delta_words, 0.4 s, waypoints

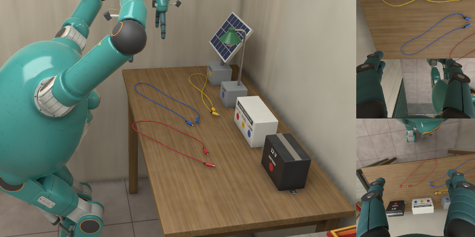R -140 559 1409, 0 100 0, -14 0 99, 126, tips 0 -75 146, 12 74 147, -12 74 147. L -44 640 1862, 0 100 0, 15 0 -99, 126, tips 0 75 145, 12 -74 147, -12 -74 147. Base. Camera 952, 2 51 86, 100 -5 0

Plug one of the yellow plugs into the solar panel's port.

R right 1 away 1 tipaway 0 L right 1 down 1 away 1 tipaway 0 B589551529
